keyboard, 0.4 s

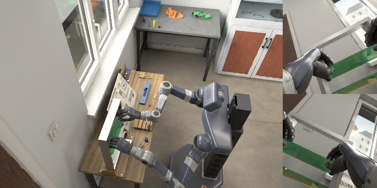R -151 1265 907, -88 47 -9, -47 -87 10, 7, tips 15 35 123, 21 57 125, 4 57 124, -13 57 122, -28 57 110. L -186 1266 737, -78 47 42, 47 88 -10, 8, tips 15 -33 124, 22 -57 125, 6 -56 126, -13 -56 122, -29 -57 110. Base. Camera 1617, -1 74 67, 100 1 0

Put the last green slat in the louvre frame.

R> d16 r13 s3 z3 thumb 0 0 1 index 0 2 0 middle 0 1 1 ring 0 3 -1 little 1 4 -1 L> d16 r13 s3 z3 thumb 0 -1 0 index 0 -2 0 middle -2 -3 0 ring 0 -3 0 little 1 -5 -1
